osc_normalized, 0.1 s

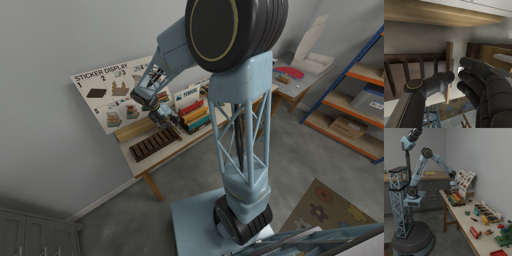R 590 169 923, 14 -31 -94, 36 -87 33, 8, tips 0 1 168, 30 32 178, 0 33 178, -30 33 178. Base. Camera 16 183 1507, 65 -18 -74, -27 -96 0

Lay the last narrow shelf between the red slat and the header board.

[-0.007, -0.003, -0.020, 0.000, 0.000, 0.000, 0.89, 0.000, -0.008, 0.007, 0.000, 0.000, 0.000, 0.000, 0.000, 0.000, 0.000, 0.000, 0.000, 0.000, 0.000, 0.000]
